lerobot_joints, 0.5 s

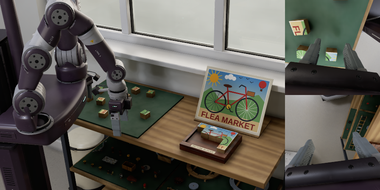R joints -22 19 3 129 0 28 22, 341 -75 251, 0 0 -100, 0 100 0, 94. L joints 102 1 78 96 7 6 46, 15 406 79, 1 -1 -100, -42 -91 0, 56. Torso joints 751. Base. Camera 739 -1333 1085, -21 85 -48, 98 21 -6
{"right_j1.pos": -21.9, "right_j2.pos": 19.4, "right_j3.pos": 3.1, "right_j4.pos": 129.4, "right_j5.pos": 0.1, "right_j6.pos": 28.3, "right_j7.pos": 21.8, "right_grip.pos": 100, "left_j1.pos": 102.4, "left_j2.pos": 1.2, "left_j3.pos": 77.9, "left_j4.pos": 96.0, "left_j5.pos": 6.7, "left_j6.pos": 5.5, "left_j7.pos": 46.3, "left_grip.pos": 60, "t1.pos": 750.9, "forward.pos": 0.0, "left.pos": 0.0, "turn_left.pos": 0.0}

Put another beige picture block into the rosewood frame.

{"right_j1.pos": -22.0, "right_j2.pos": 19.5, "right_j3.pos": 2.7, "right_j4.pos": 129.6, "right_j5.pos": 0.0, "right_j6.pos": 28.3, "right_j7.pos": 22.1, "right_grip.pos": 100, "left_j1.pos": 112.7, "left_j2.pos": 5.2, "left_j3.pos": 76.9, "left_j4.pos": 89.0, "left_j5.pos": -0.3, "left_j6.pos": 9.2, "left_j7.pos": 47.3, "left_grip.pos": 60, "t1.pos": 749.9, "forward.pos": 0.0, "left.pos": -0.1, "turn_left.pos": 0.0}
